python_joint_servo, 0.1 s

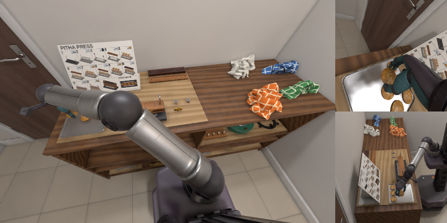R joints -55 50 2 53 -20 44 32, 488 583 76, 0 0 -100, 82 57 0, 50, tips 15 15 124, 24 80 126, 6 80 125, -10 41 62, -21 40 56. Torso joints 541. Base. Camera 15 144 599, 60 -11 -79, -17 -98 0
arm.servo_j([-0.960, 0.867, 0.032, 0.927, -0.356, 0.761, 0.551])
arm.gripper.move(0.050)
arm.move_thumb(0.015, 0.015, 0.124)
arm.move_index(0.024, 0.080, 0.126)
arm.move_middle(0.006, 0.080, 0.125)
arm.move_ring(-0.010, 0.041, 0.062)
arm.move_little(-0.021, 0.040, 0.056)
torso.move(0.541)
base.move(0.000, 0.000, 0.000)

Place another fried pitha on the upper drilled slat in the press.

arm.servo_j([-0.897, 0.717, 0.058, 1.045, -0.329, 0.783, 0.484])
arm.gripper.move(0.036)
arm.move_thumb(0.016, 0.018, 0.125)
arm.move_index(0.024, 0.078, 0.126)
arm.move_middle(0.006, 0.078, 0.125)
arm.move_ring(-0.010, 0.040, 0.062)
